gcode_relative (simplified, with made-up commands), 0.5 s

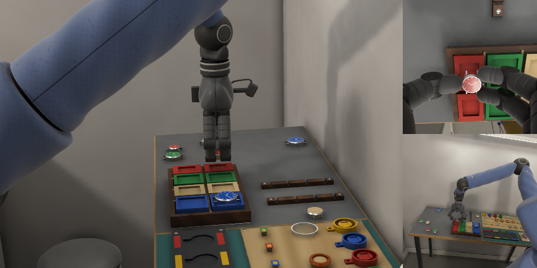R 681 -51 59, 0 -1 -100, -65 -76 1, 18, tips 0 -21 158, 15 19 159, -15 20 160. Base. Camera -156 -1076 550, 58 75 -32, 78 -62 -5

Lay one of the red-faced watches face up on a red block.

G91 G1 X-0.3 Y3.3 Z-10.8 A0.1 B0.1 C0.5 S3.2
